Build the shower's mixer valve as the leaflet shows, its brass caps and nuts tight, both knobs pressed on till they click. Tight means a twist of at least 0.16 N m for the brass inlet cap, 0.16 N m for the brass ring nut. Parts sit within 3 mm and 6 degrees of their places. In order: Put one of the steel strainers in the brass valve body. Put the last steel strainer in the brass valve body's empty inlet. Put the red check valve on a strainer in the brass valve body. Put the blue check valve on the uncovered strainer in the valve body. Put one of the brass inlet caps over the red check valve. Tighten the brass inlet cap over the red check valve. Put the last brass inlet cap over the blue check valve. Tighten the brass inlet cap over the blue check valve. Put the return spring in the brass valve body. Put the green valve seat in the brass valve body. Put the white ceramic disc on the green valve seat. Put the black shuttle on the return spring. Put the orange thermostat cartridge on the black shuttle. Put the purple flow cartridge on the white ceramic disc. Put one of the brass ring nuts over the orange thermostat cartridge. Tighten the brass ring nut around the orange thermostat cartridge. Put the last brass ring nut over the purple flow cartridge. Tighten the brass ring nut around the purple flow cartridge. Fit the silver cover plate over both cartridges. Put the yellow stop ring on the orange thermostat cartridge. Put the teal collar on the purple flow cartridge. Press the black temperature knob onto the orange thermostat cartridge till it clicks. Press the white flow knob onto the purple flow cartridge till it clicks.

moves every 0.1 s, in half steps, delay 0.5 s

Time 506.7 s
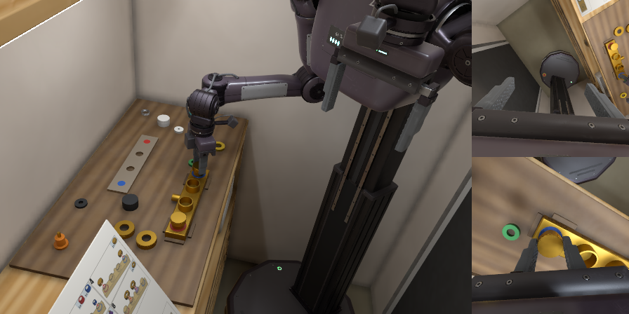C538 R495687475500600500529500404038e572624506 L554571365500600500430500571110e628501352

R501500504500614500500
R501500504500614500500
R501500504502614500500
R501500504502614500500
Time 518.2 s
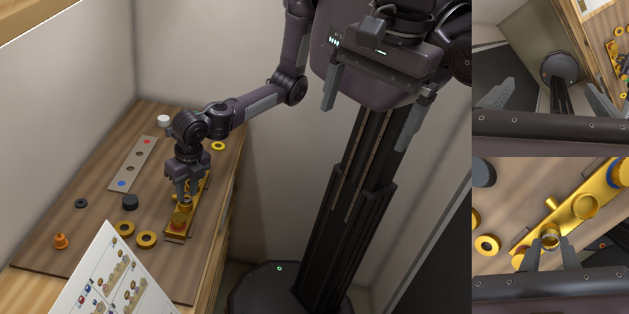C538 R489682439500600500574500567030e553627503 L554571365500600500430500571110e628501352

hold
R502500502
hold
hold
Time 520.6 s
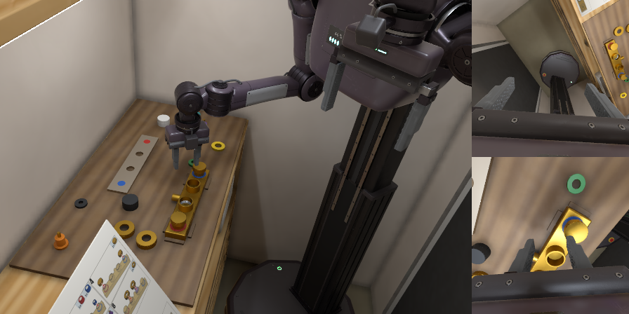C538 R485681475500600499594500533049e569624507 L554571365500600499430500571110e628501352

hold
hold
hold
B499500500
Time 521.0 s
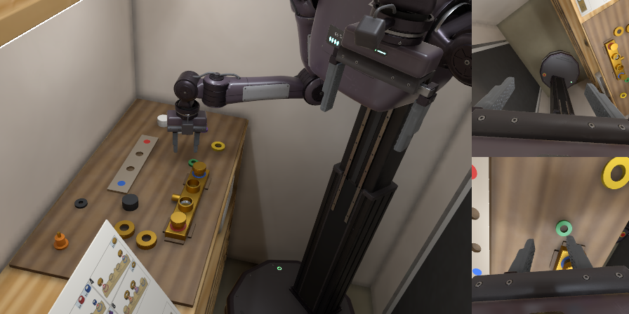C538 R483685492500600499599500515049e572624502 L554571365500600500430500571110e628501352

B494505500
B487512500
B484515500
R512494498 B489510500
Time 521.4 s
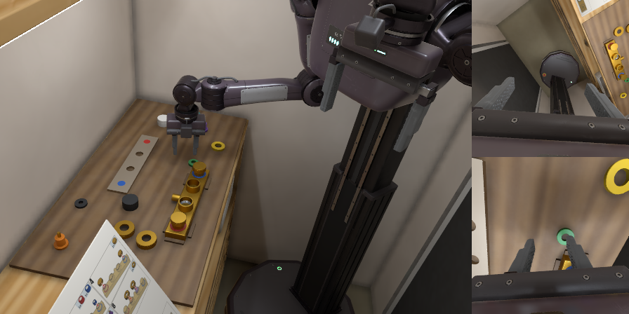C538 R483688493500600500599500512049e571624501 L554571365500600500430500571110e628501352

hold
hold
hold
hold
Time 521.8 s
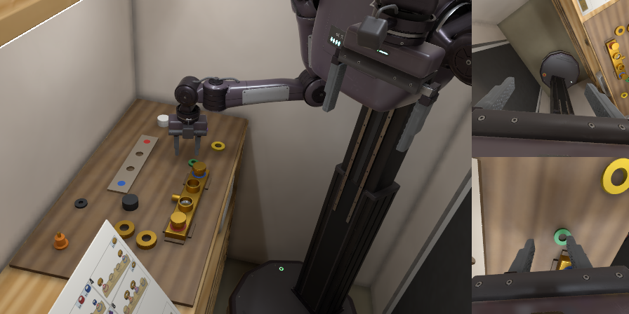C538 R486689493501600500599499512049e578624500 L557571365501600499430501571110e634501351

hold
hold
hold
hold
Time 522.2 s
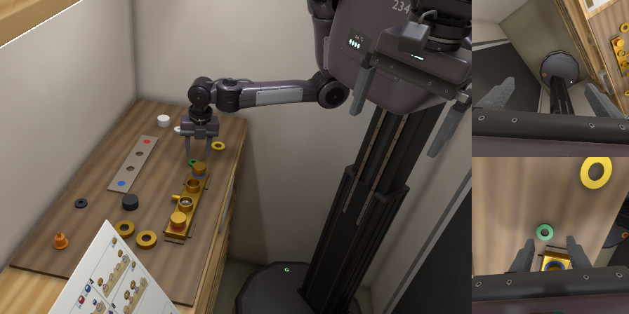C538 R491688492500600500599500513049e579624500 L562571363500600500430500571110e635501351

hold
R496512503
R497520505
R500524502 L503498504
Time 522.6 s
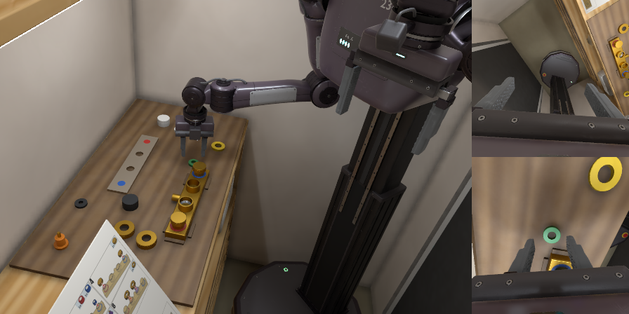C538 R489689492501600500599499513049e579624500 L560571364500600499430501571110e635501351

R502524502
R502522502
R500520502
R500514502
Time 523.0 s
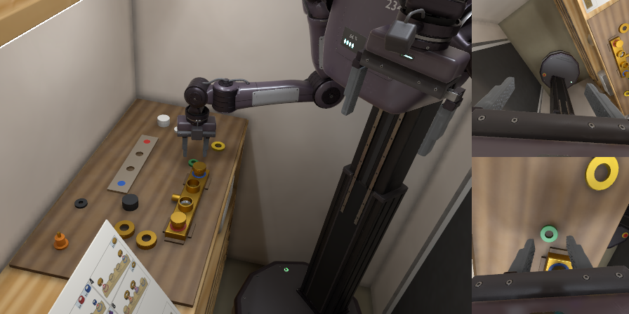C538 R490689492500600500599500513049e579624500 L561571364500600500430500571110e635501351

R500508502
R500504502
hold
hold
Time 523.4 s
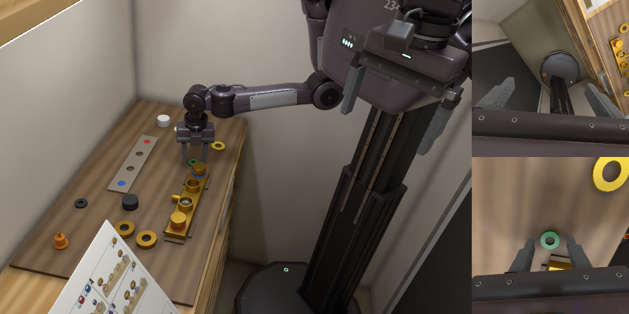C538 R490695492500600500599500512049e578625497 L561571364500600499430500571110e635501351

R502498502500500500479
hold
R500500502
hold
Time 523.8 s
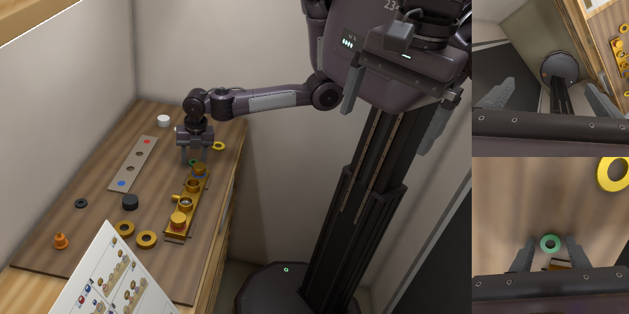C538 R490697492500600500599500513049e578625497 L561571364500600499430500571110e635501351

hold
R502500502500500500494
R502496502
R500476502
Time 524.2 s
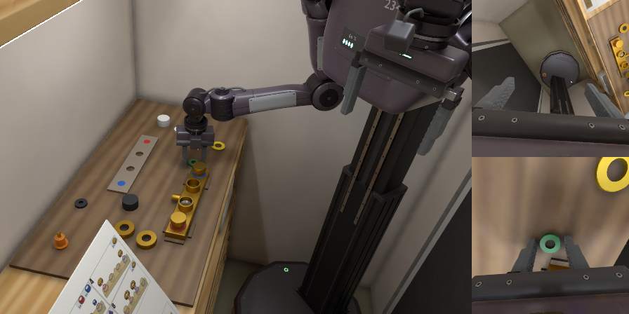C538 R490697492500600500599500513036e578625497 L561571364500600499430500571110e635501351

R500452500
R501428496500494500500
R502414488500488500500
R504424469498484500500
R504448447498480500500e487502522
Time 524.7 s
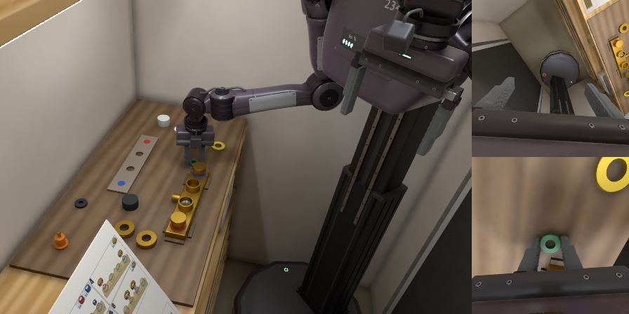C538 R490696492500600501599499512032e578625497 L561571364500600500430500571110e635501351

R507478422500474498500e478504515
R506502404500470498500
R505518400498470500500
R507526408498474500500
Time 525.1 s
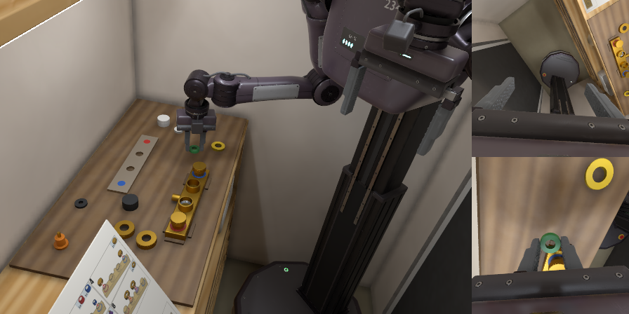C538 R490680490500600501598500519032e579624503 L561571364500600499430500571110e635501351

R506528430498484500500
R506524457498492500500
R503512479
R501504496500498500500
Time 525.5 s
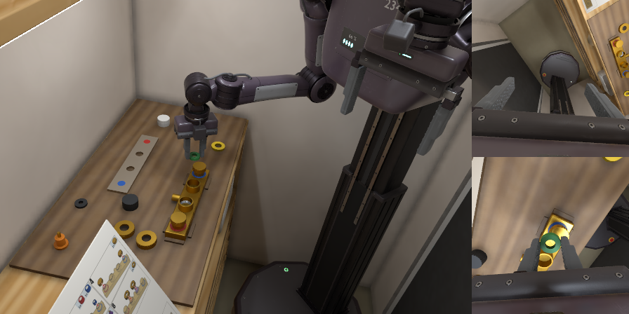C538 R491677472501600501592499538032e574625508 L561571364500600499430500571110e635501351

hold
hold
R502504502
R502510500
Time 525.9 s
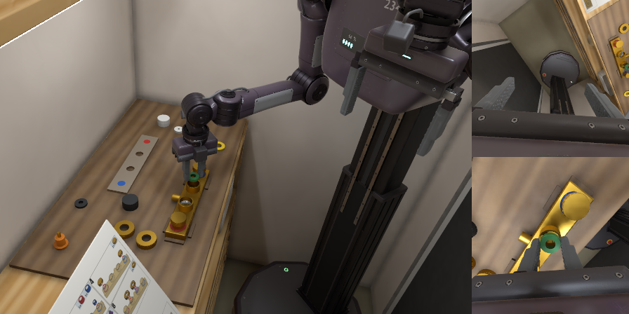C538 R492682458501600500588499548032e568626506 L561571364500600500430500571110e635501351

R502514500
R500512502
R500508502
R500506502
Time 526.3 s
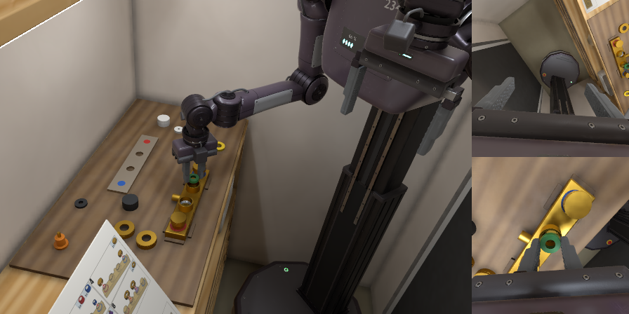C538 R492683458501600500587499549032e568626506 L561571364500600499430500571110e635501351

hold
hold
hold
hold
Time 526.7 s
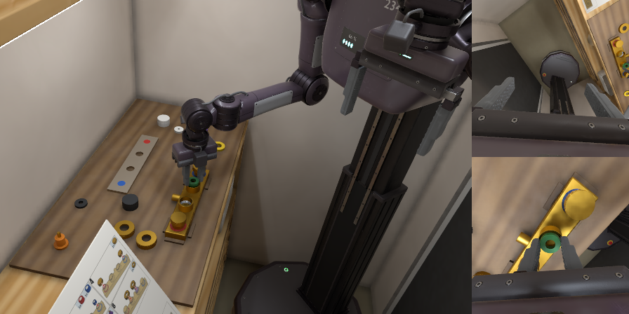C538 R492686458501600500587499549032e568626505 L561571364500600500430500571110e635501351

R502500502500500500510
R502500502500500500509
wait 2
R501496504
R499478508498502500500
R497462521498504500508
R490466554500508500500
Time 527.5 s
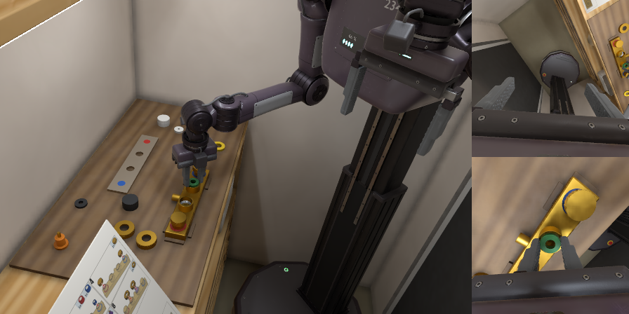C538 R492686457501600500587499549032e568626505 L561571364500600500430500571110e635501351

R481482588500512500500
R477498606500516500500
R476512613500520500500
R474516613500522502500
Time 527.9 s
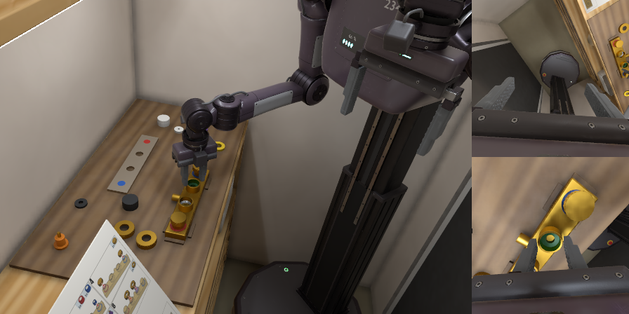C538 R491683459500600500588500548041e569626506 L561571364500600500430500571110e635501351

R474518613502524502500
R474518613502524500500
R474516613500524500500
R474516613500524500500
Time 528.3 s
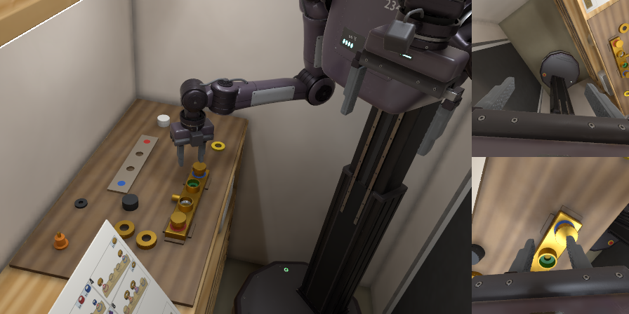C538 R487680478501600500592500538049e574625503 L561571364500600499430500571110e635501351

R474518613502522500500
R474518609502518502500
R477518602502516502500
R483518579500510500500
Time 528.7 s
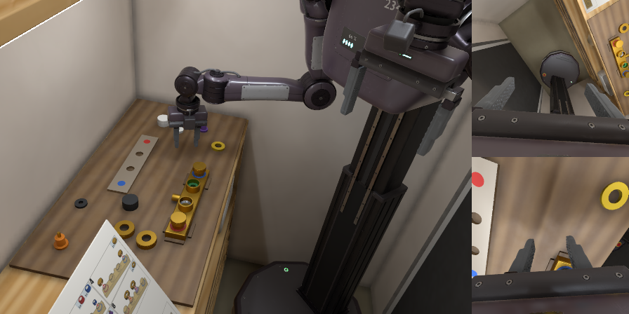C538 R481684503500600499598500521049e570626497 L561571364500600500430500571110e635501351

R489518552500506500500
R496512525
hold
hold
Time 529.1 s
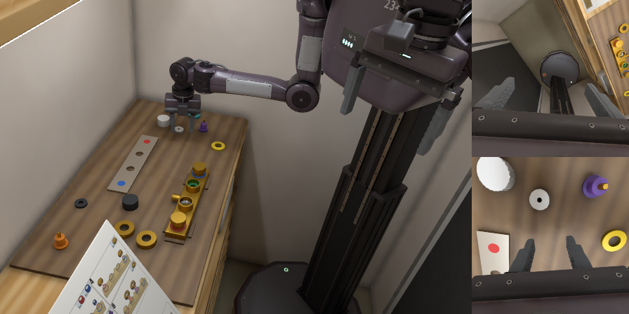C538 R476689527500600500600500505049e559627497 L561571364500600499430500571110e635501351

hold
hold
hold
hold
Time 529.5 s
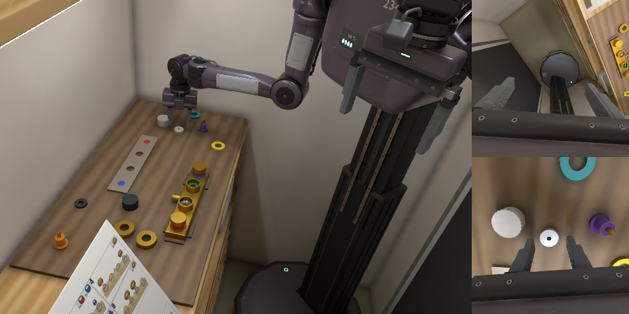C538 R473692537500600499600500501049e554627498 L561571364500600499430500571110e635501351

R502498500
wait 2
R500506500
R498514500
R498516500
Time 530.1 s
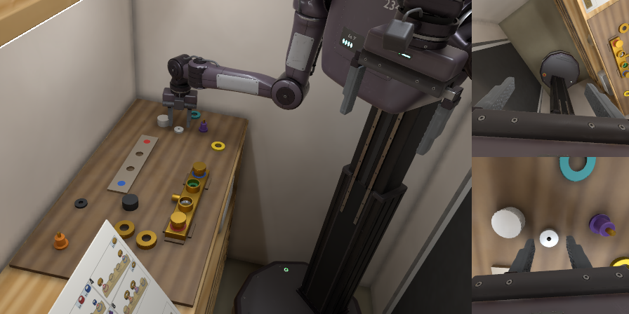C538 R474692536500600500600500501049e554627498 L561571364500600499430500571110e635501351

R500516500
R502512502
R502508502500500502479
hold
R502500500500500500500
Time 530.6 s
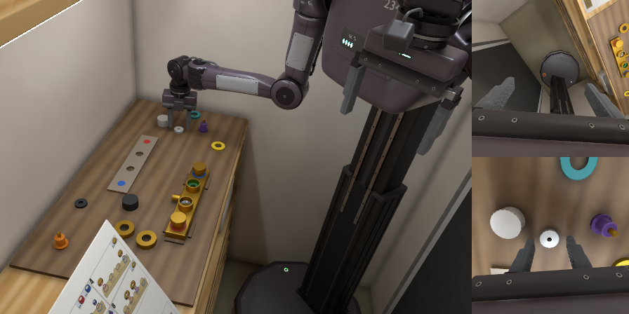C538 R473694536500600500600500501049e554627498 L561571364500600499430500571110e635501351

R502498500
hold
hold
R502494500
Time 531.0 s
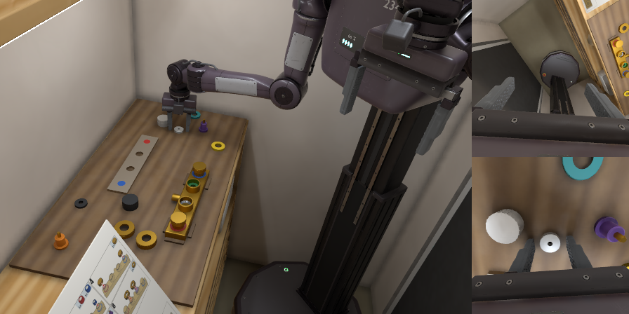C538 R473697536500600500600500501049e553627497 L561571364500600499430500571110e635501351

R503476493500498500500
R507456481500496500494
R515450449500492500500
R522456414500486500500
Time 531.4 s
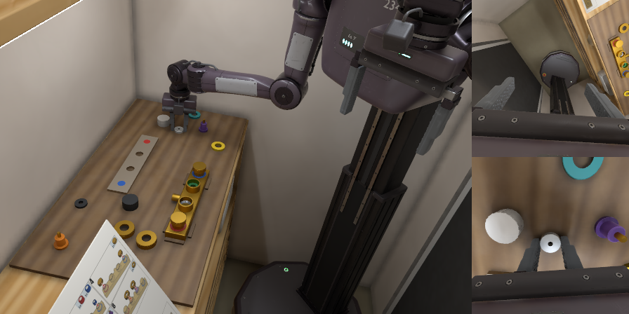C538 R473697536500600500600500501032e553627498 L561571364500600499430500571110e635501351

R527468395500482500500
R530478390500480500500
R528484389500478500500
R528484391498476500500
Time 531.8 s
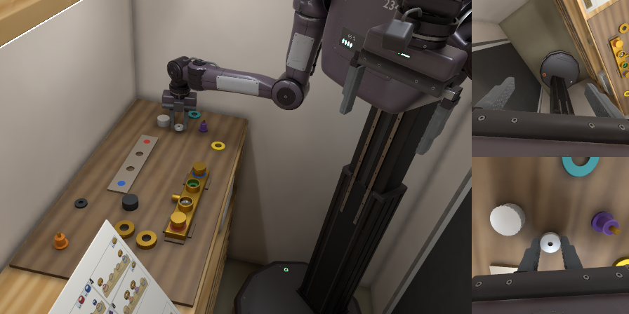C538 R473692534500600500600500503032e556627498 L561571364500600499430501571110e635501351

R528484391498476498500
R526484389498476498500
R526484391500478500500e501498522
R526486391500480500500e493500519
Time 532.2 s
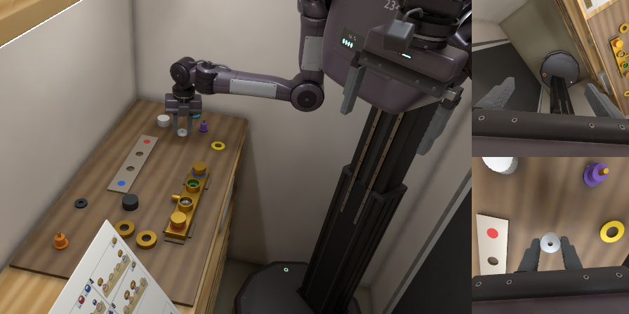C538 R480684510500600501598500518032e570626499 L561571364500600499430500571110e635501351

R527490393498480500500e478502515
R523496398498484500500e471504506
R517510425500488500500e475504498
R511522454e485504492
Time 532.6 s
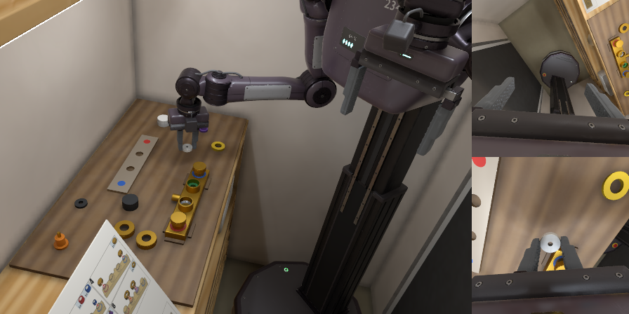C538 R485681488500600500594500533032e573625503 L561571364500600499430500571110e635501351

R505518481498498500500e495502491
R502506498e499502494
Re497500496
hold
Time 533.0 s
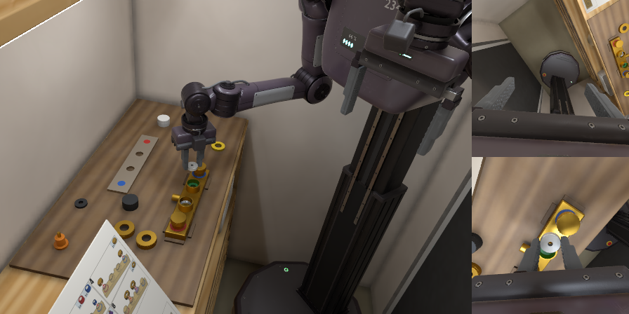C538 R491679461500600501588500548032e569626507 L561571364500600499430500571110e635501351

hold
hold
hold
hold
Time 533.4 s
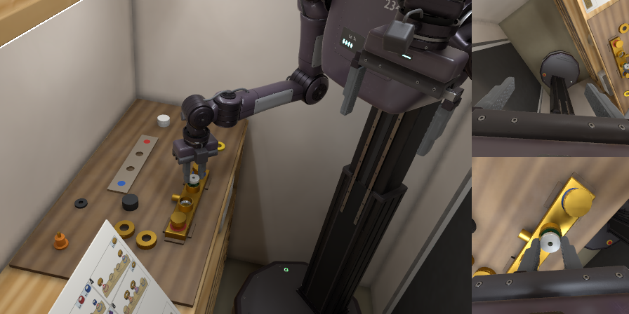C538 R492682457500600500587500549032e568626506 L561571364500600500430500571110e635501351

hold
hold
R501506504
R500512502
R502514502
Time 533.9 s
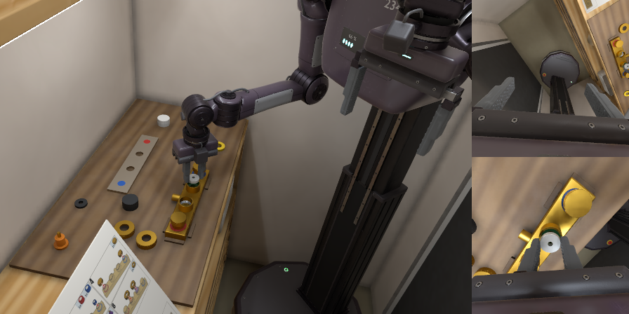C538 R492682457500600500587500549032e568626506 L561571364500600500430500571110e635501351

R502512502
R500510502
R500506502
hold
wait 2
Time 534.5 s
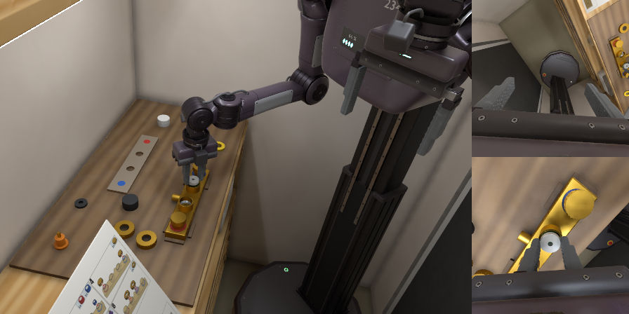C538 R492685457500600500587500549032e568626506 L561571364500600500430500571110e635501351

R500500502500500500510
R500500502500500500509
hold
hold
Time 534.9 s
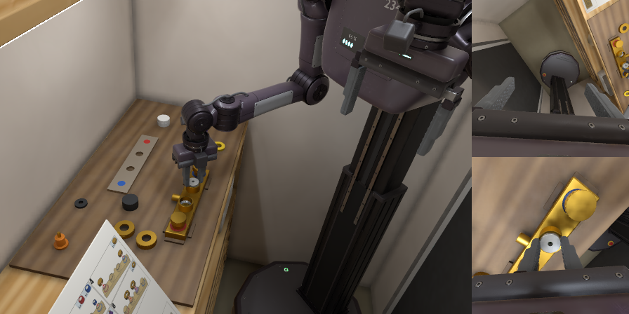C538 R492686457500600500587500549032e568626505 L561571364500600500430500571110e635501351

hold
R502498502
R491490505500502500500
R472476514500508500500
R441474527500518500508
R409488538500530500500
R387502545500538500500
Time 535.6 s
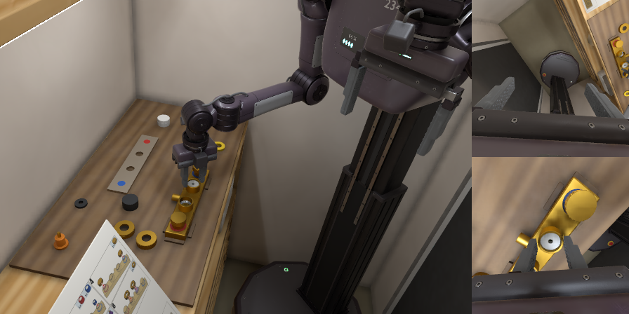C538 R492686457500600500587500549041e568626505 L561571364500600500430500571110e635501351

R382510550500542500500
R384512551500542502500
R386512549500540502500
R403514543500532502500
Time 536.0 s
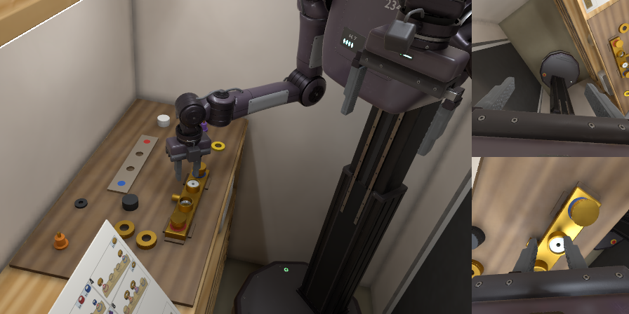C538 R485683460500600501590500543041e564627503 L561571364500600500430500571110e635501351

R430516533500520502500
R460514518500510502500
R485504508
hold
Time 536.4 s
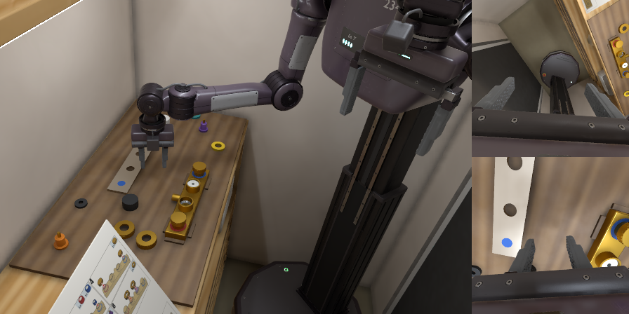C538 R459685470501600500599499513049e546626494 L561571364500600499430500571110e635501351

hold
hold
R502500500
hold
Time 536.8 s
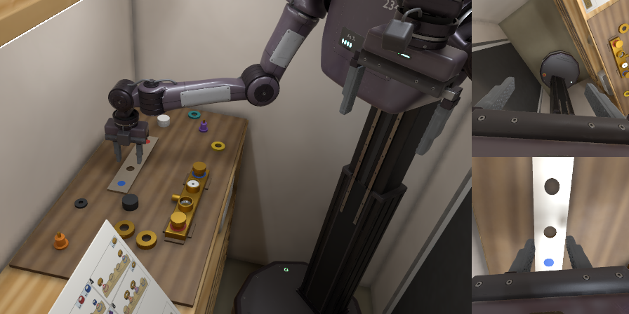C538 R442688477501600500600499496049e531622490 L561571364500600499430500571110e635501351

R502500500
hold
hold
B501500500
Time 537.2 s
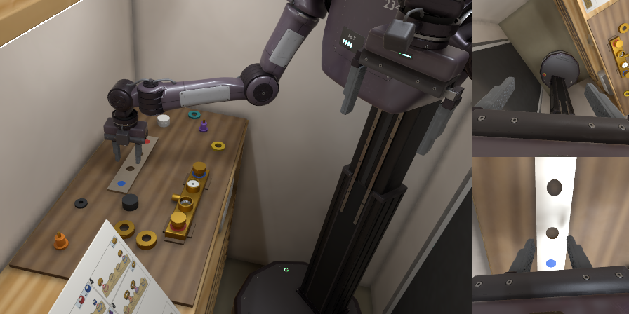C538 R443688478500600500600500496049e531622491 L561571364500600499430500571110e635501351

B506505500
B515512500
B526521500
B535527500
